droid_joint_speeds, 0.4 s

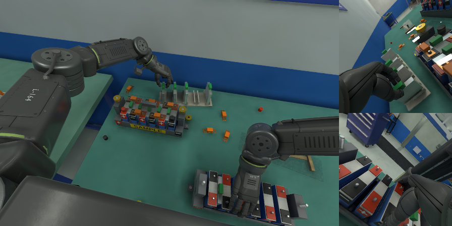R joints 97 47 -131 131 108 -67 -109, 236 -184 945, 0 -1 -100, -100 1 0, 81, tips 12 -16 101, 18 94 102, 4 93 104, -10 89 102, -23 86 87. L joints 82 28 -104 51 133 -55 -73, 626 151 955, 0 0 -100, -19 98 0, 18, tips 13 -24 105, 20 -54 106, 5 -54 105, -9 -34 55, -18 -33 50. Torso joints 809. Base. Head 12 55. Camera 124 15 1469, 56 12 -82, 21 -98 0

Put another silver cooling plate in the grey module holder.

[-0.03, -0.01, 0.00, -0.02, -0.02, 0.01, 0.00, 0.00, 0.000, -0.051, -0.011, 0.003, 0.063, -0.016, 0.000, 0.034, -0.005, 0.000, 0.007, 0.000, 0.000, 0.000, 0.000, 0.00, 0.00, 0.00, 0.00, 0.00, 0.00, 0.00, 1.00, 0.000, -0.012, 0.000, 0.000, 0.015, 0.000, 0.000, 0.014, 0.000, 0.000, 0.000, 0.000, 0.000, 0.000, 0.000, 0.000, 0.000, 0.000, 0.000, 0.00, 0.00]
